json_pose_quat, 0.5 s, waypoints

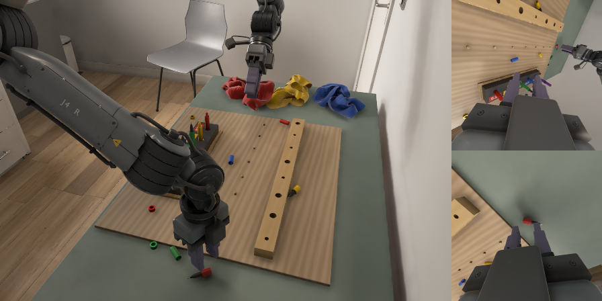R 223 -360 859, 1 0 -100, -45 -89 0, 29. L 196 109 986, 0 -71 -71, 0 -71 71, 28. Base. Camera 397 -755 1426, -25 77 -59, 95 30 -1
{"right": {"position": [0.223, -0.360, 0.859], "rotation": [0.001, 0.973, -0.231, 0.005], "gripper": 0.029}, "left": {"position": [0.196, 0.109, 0.986], "rotation": [0.384, 0.924, 0.000, 0.001], "gripper": 0.028}, "base": [0.000, 0.000, 0.000]}

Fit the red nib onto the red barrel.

{"right": {"position": [0.232, -0.352, 0.863], "rotation": [0.001, 0.978, 0.209, 0.001]}}
